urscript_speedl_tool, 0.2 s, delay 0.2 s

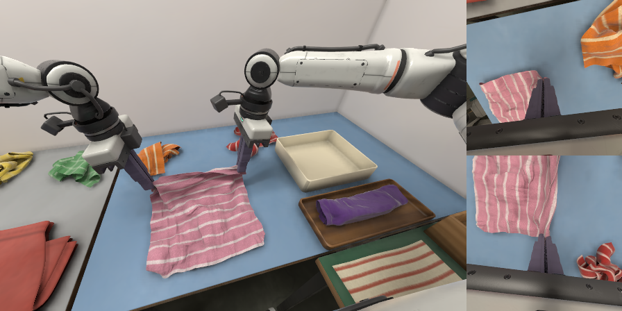R 23 347 339, -13 99 -3, -24 0 97, 2. L -221 347 278, 13 99 3, -21 0 98, 2. Base. Head -15 42. Camera 438, 0 67 74, 100 0 0

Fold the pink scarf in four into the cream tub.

speedl(in_tool([-0.013, 0.098, 0.096, 0.00, -0.03, 0.00]), a=5) # right
rq_move(255) # right
speedl(in_tool([0.020, 0.101, 0.099, 0.02, 0.04, 0.00]), a=5) # left
rq_move(245) # left
set_base([0.000, 0.000, 0.00])
set_head([0.00, 0.00])
